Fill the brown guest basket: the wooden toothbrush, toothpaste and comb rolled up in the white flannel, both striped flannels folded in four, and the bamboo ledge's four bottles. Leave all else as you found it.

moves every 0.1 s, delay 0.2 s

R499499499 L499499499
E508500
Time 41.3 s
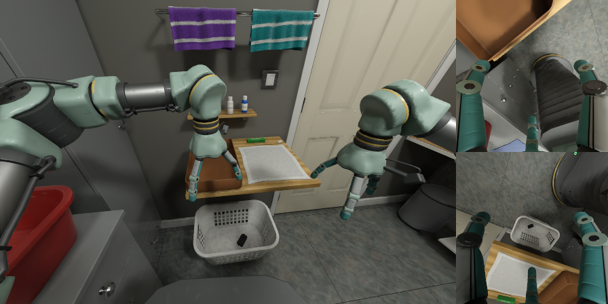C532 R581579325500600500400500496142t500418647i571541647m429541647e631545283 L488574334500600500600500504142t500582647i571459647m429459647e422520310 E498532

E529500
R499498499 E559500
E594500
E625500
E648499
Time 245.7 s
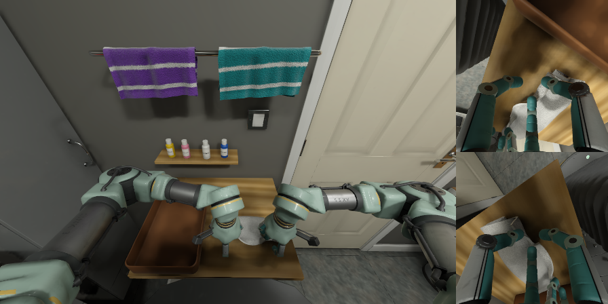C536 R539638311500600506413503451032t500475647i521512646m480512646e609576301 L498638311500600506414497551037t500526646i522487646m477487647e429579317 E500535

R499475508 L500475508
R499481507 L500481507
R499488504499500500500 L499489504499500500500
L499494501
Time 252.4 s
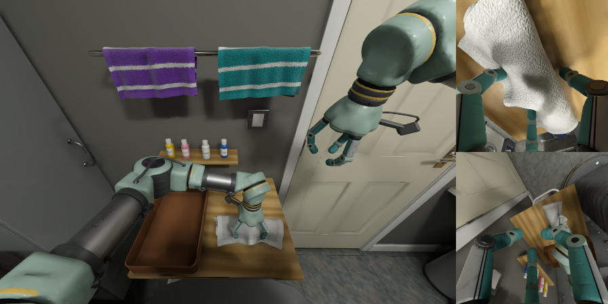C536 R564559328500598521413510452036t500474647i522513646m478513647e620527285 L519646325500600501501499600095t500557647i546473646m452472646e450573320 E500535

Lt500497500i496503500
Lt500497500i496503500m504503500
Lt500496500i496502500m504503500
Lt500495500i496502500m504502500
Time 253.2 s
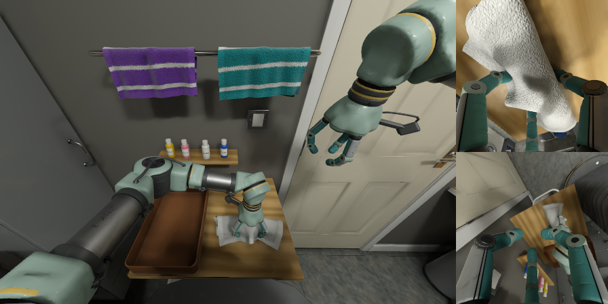C536 R564559328500598521413510452036t500474647i522513646m478513647e620527285 L519646326500600501501499600077t500549647i538478646m460477647e450573320 E500535

Lt500495500i496502500m504503500
Lt500495500i496502500m504503500
Lt500495500i496503500m505503500
Lt500494500i496503500
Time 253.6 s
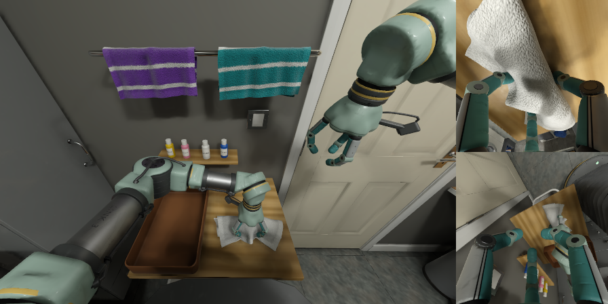C536 R564559328500598521413510452036t500474647i522513646m478513647e620527285 L519646325500600501501499600069t500545647i535480647m463479647e450573320 E500535

Lt500494500i496503500m505503500
Lt500494500i495503500m505503500
Lt500494500i495503500m505503500
Lt500494499i495503499m505503499
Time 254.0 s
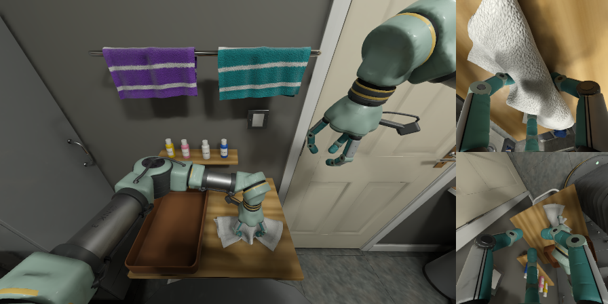C536 R564559328500598521413510452036t500474647i522513646m478513647e620527285 L519646325500600501501499600060t500540647i532482647m467481647e450573320 E500535

Lt500493499i494504499m506503499
Lm505504499
Lt500497500m505504500
Lt500500499i495504500m505504500
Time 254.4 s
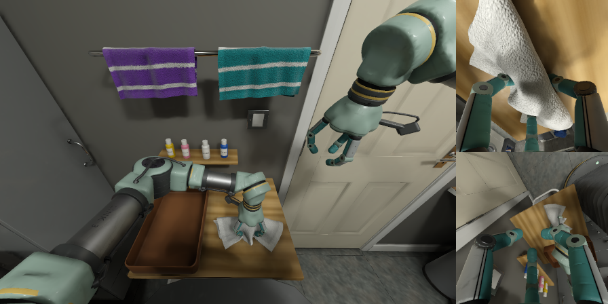C536 R564559328500598521413510452036t500474647i522513646m478513647e620527285 L519646325500600501501499600053t500535647i529483647m470482647e450573320 E500535

hold
Lt500499500i495504500m506504499
Lt500500501i494504499m506504499
Li494505499m506504499
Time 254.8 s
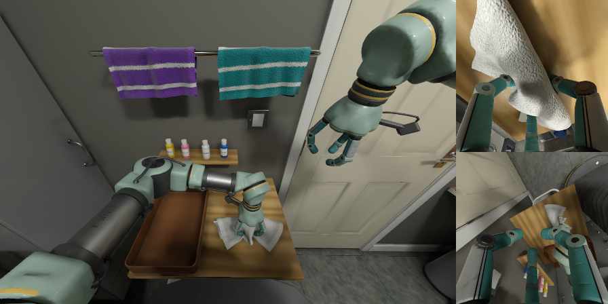C536 R564559328500598521413510452036t500474647i522513646m478513647e620527285 L519646325500600501501499600049t500535646i526484648m473484648e450573320 E500535

Li493505499m506504499
Lt500499499m506504499
Li493505499m506504499
Li493505499m506504499
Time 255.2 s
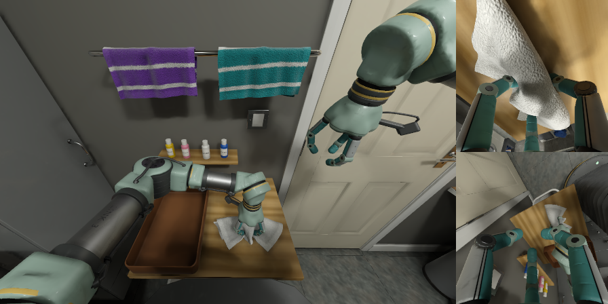C536 R564559328500598521413510452036t500474647i522513646m478513647e620527285 L519646325500600501501499600045t500537648i523486648m476486647e450573320 E500535

Li493505499m506504499
Lt500499500i495504499m506504499
Li497502498m507504499
Lm507505499
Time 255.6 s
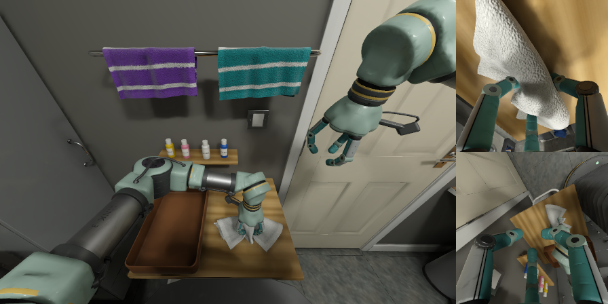C536 R564559328500598521413510452036t500474647i522513646m478513647e620527285 L519646325500600501501499600041t500538647i519488648m479487648e450573320 E500535

Lt500496499i492505497m506504497
Lt500490498i486509494m511507494
Lt500485496i480512490m517510490
Lt500484496i481512489m517511490
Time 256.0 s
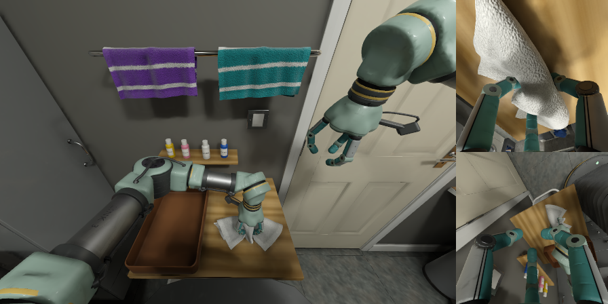C536 R564559328500598521413510452036t500474647i522513646m478513647e620527285 L519646326500600501501499600039t500539647i519489648m482489648e450573320 E500535

Lm516510491
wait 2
L499501499
L499502499
L499503499
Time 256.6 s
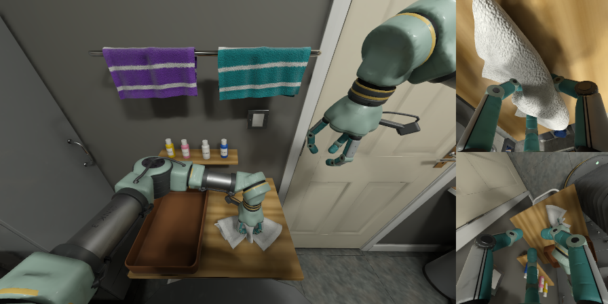C536 R564559328500598521413510452036t500474647i522513646m478513647e620527285 L519646326500600501501499600029t500536646i513491646m486491646e450573320 E500535

hold
hold
hold
hold
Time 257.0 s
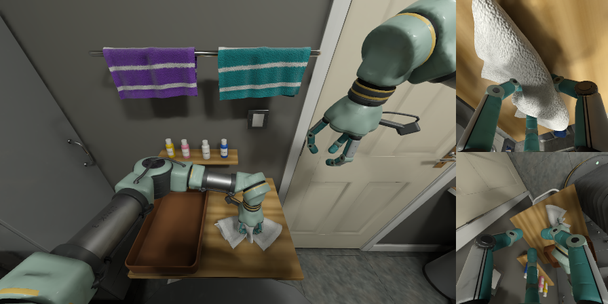C536 R564559328500598521413510452036t500474647i522513646m478513647e620527285 L519646326500600501501499600029t500536646i513492646m486491646e451573320 E500535

Lt500509500i502500499m496499500
Li504499500m495498501
Lt500508500i509496503m492496503
Lm492496503
Li508495503m492496503
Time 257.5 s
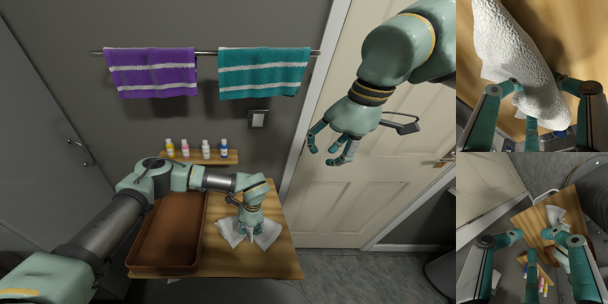C536 R564559329500598521413510452036t500474647i522513646m478513647e620527285 L519647326500600501501499600038t500543646i515491645m482489646e451573320 E500535

Li508495502m491495502
L499500498i508495502m492495502
Li509495502m492496502
Li509495502m492496501
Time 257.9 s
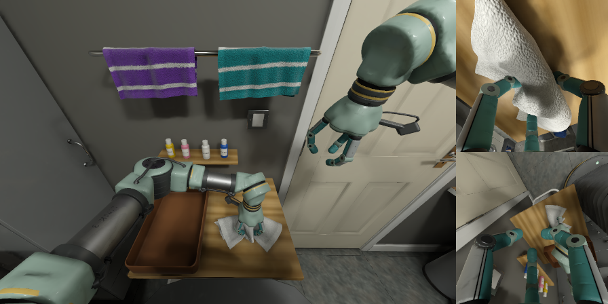C536 R564559328500598521413510452036t500474647i522513646m478513647e620527285 L519646326500600501501499600050t500545646i522487648m476486648e451573320 E500535

Lm492496501
Li508496501m492496501
Li508496501m492496501
Li508496501m492496501
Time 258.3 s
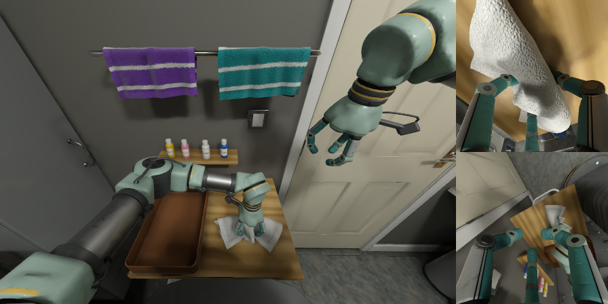C536 R564559328500598521413510452036t500474647i522513646m478513647e620527285 L519646326500600501501499600058t500545646i528484649m470483649e451573320 E500535

Li508496501m493496500
Li508496501m493496500
Li508496500m493496500
Li507496500m493495500
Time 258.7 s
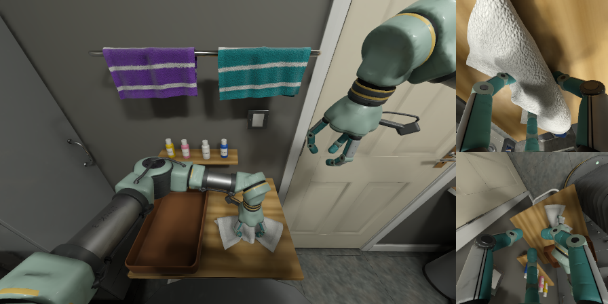C536 R564559328500598521413510452036t500474647i522513646m478513647e620527285 L519646326500600501501499600067t500545646i533481649m464480649e451573320 E500535

Li507495500m493495500
Li508495500m493496499
Li508495500m493496499
Li508496500m493496499
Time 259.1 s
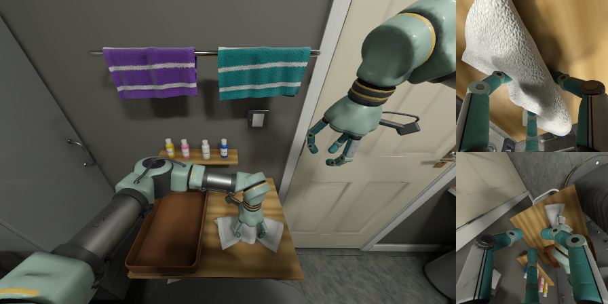C536 R564559328500598521413510452036t500474647i522513646m478513647e620527285 L519646326500600501501499600076t500545646i538478649m458476649e451573320 E500535

L499501498500500500500i508496499m493496499
Li507496499m493496499
Li507496499m493496499
Li507496499
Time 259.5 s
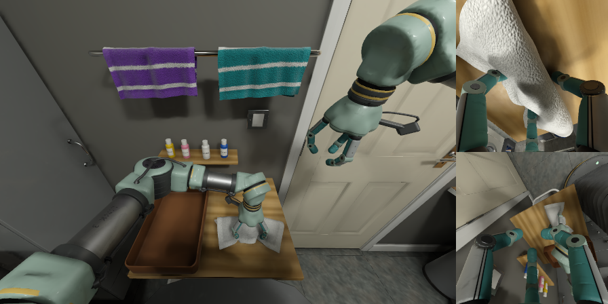C536 R564559328500598521413510452036t500474647i522513646m478513647e620527285 L519646326500600500501500600086t500545646i545474648m451472648e451573319 E500535

Li507496499
hold
hold
hold
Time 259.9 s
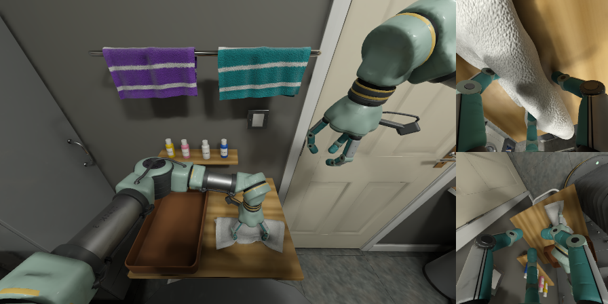C536 R564559328500598521413510452036t500474647i522513646m478513647e620527285 L519647325500600500501500600095t500545646i552470647m446469647e451573319 E500535

hold
hold
hold
hold
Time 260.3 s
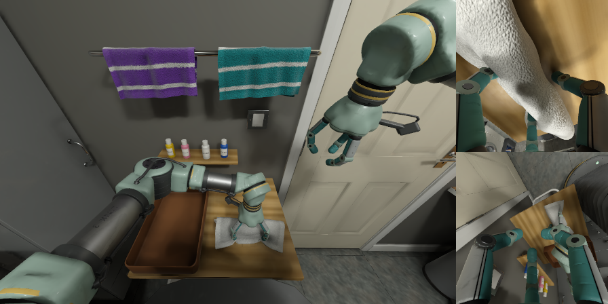C536 R564559328500598521413510452036t500474647i522513646m478513647e620527285 L519647325500600500501500600097t500545646i553469647m446469647e451573319 E500535

hold
L499498499
L499497499
hold
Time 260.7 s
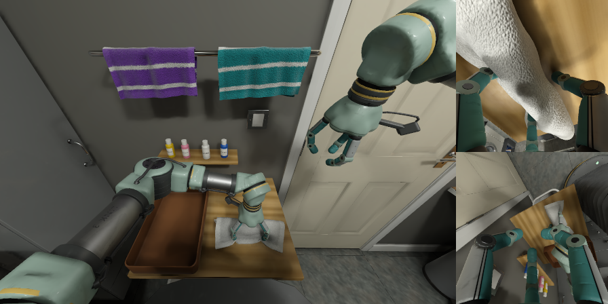C536 R564559328500598521413510452036t500474647i522513646m478513647e620527285 L519647325500600500501500600097t500545646i554469647m446469647e451573319 E500535

L499497499
hold
hold
hold
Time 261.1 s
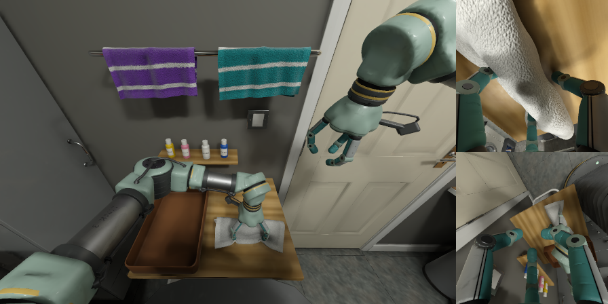C536 R564559328500598521413510452036t500474647i522513646m478513647e620527285 L519646325500600500501500600097t500545646i554469647m446469647e451573319 E500535

Li504498500m496498500
hold
hold
hold
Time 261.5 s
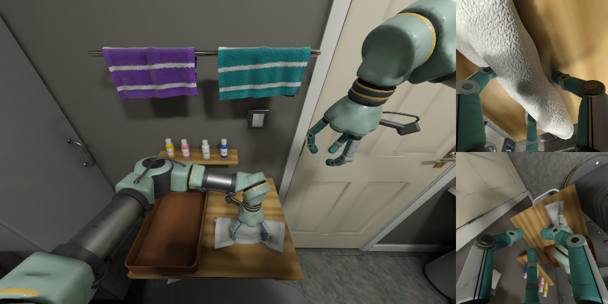C536 R564559328500598521413510452036t500474647i522513646m478513647e620527285 L519646325500600500501500600100t500545646i556468647m444468647e451573319 E500535

hold
hold
hold
hold
